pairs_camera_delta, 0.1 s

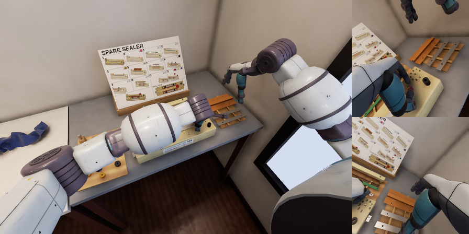R 262 -125 746, 0 66 75, -26 -73 64, 119, tips 21 -14 152, 30 130 154, 6 130 155. L 102 32 789, 1 66 75, -2 75 -66, 11, tips 24 -36 134, 26 -81 136, 9 -54 93. Base. Head -24 48. Camera 1496, 0 -66 -75

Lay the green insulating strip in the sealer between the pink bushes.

R: position x=+0 y=+0 z=+0 thumb thumb_x=+0 thumb_y=+0 thumb_z=+0 | L: position x=-8 y=-11 z=-10 rotation rx=+0.0 ry=+0.5 rz=+1.3 grip=+1 thumb thumb_x=+0 thumb_y=+0 thumb_z=+0 index index_x=+0 index_y=+0 index_z=+0 middle middle_x=+0 middle_y=+0 middle_z=+0 | base forward=+0 left=+0 turn_left=+0.0
